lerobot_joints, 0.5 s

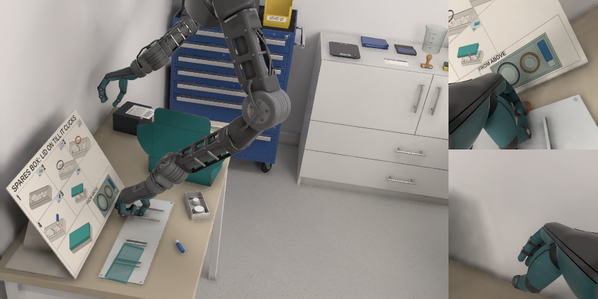R joints -23 38 -45 121 -44 -57 103, 316 -143 189, 30 23 -93, 91 -37 21, 26, tips 15 27 125, 21 67 125, 4 67 125, -13 68 121. L joints -26 32 -31 87 -51 -22 85, 269 258 -1, 10 0 -99, -99 7 -10, 0, tips 17 -38 105, 19 -58 108, 6 -43 74, -10 -40 66. Torso joints 680. Base. Camera 333 1517 1017, -22 -83 -52, -97 21 9
{"right_j1.pos": -22.9, "right_j2.pos": 38.5, "right_j3.pos": -44.7, "right_j4.pos": 120.8, "right_j5.pos": -44.5, "right_j6.pos": -56.5, "right_j7.pos": 102.9, "right_grip.pos": 27, "right_thumb_x.pos": 15.3, "right_thumb_y.pos": 26.7, "right_thumb_z.pos": 124.7, "right_index_x.pos": 20.9, "right_index_y.pos": 67.2, "right_index_z.pos": 125.5, "right_middle_x.pos": 3.7, "right_middle_y.pos": 67.5, "right_middle_z.pos": 125.4, "right_ring_x.pos": -12.5, "right_ring_y.pos": 67.7, "right_ring_z.pos": 121.5, "left_j1.pos": -26.2, "left_j2.pos": 32.4, "left_j3.pos": -31.3, "left_j4.pos": 87.2, "left_j5.pos": -50.7, "left_j6.pos": -21.7, "left_j7.pos": 85.1, "left_grip.pos": 0, "left_thumb_x.pos": 17.2, "left_thumb_y.pos": -37.8, "left_thumb_z.pos": 105.3, "left_index_x.pos": 18.8, "left_index_y.pos": -57.6, "left_index_z.pos": 107.9, "left_middle_x.pos": 6.4, "left_middle_y.pos": -43.4, "left_middle_z.pos": 73.9, "left_ring_x.pos": -9.8, "left_ring_y.pos": -40.0, "left_ring_z.pos": 66.1, "t1.pos": 679.8, "forward.pos": 0.0, "left.pos": 0.0, "turn_left.pos": 0.0}

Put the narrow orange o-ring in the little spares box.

{"right_j1.pos": -23.1, "right_j2.pos": 38.6, "right_j3.pos": -44.7, "right_j4.pos": 120.9, "right_j5.pos": -44.6, "right_j6.pos": -56.6, "right_j7.pos": 103.0, "right_grip.pos": 27, "right_thumb_x.pos": 15.2, "right_thumb_y.pos": 26.7, "right_thumb_z.pos": 124.7, "right_index_x.pos": 21.1, "right_index_y.pos": 67.0, "right_index_z.pos": 125.5, "right_middle_x.pos": 4.2, "right_middle_y.pos": 67.4, "right_middle_z.pos": 125.5, "right_ring_x.pos": -12.5, "right_ring_y.pos": 67.3, "right_ring_z.pos": 121.5, "left_j1.pos": -26.6, "left_j2.pos": 31.8, "left_j3.pos": -31.0, "left_j4.pos": 86.5, "left_j5.pos": -51.8, "left_j6.pos": -21.2, "left_j7.pos": 85.7, "left_grip.pos": 0, "left_thumb_x.pos": 17.6, "left_thumb_y.pos": -35.1, "left_thumb_z.pos": 105.4, "left_index_x.pos": 19.2, "left_index_y.pos": -53.9, "left_index_z.pos": 107.2, "left_middle_x.pos": 6.3, "left_middle_y.pos": -43.5, "left_middle_z.pos": 74.1, "left_ring_x.pos": -9.9, "left_ring_y.pos": -40.0, "left_ring_z.pos": 66.2, "t1.pos": 679.4, "forward.pos": 0.0, "left.pos": -0.1, "turn_left.pos": 0.0}
